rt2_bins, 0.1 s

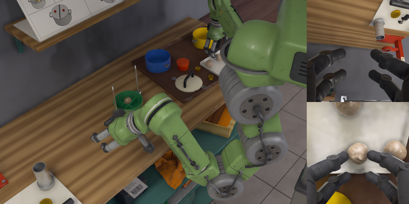R 475 -484 46, 0 0 -100, 25 97 0, 26, tips 18 -20 146, 18 22 147, -18 20 145, -18 -19 146. L 421 320 277, 75 1 -67, -2 100 0, 35, tips 18 26 147, 18 -26 146, -18 -26 146, -18 26 146. Base. Camera -103 784 997, 45 -59 -67, -83 -56 -6

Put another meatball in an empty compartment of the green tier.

0 129 130 137 129 129 131 234 128 128 128 128 128 128 128 128 128 128 128 128 128 128 128 128 128 128 182 128 128 128 128 128 128 128 128 128 128 128 128 128 128 128
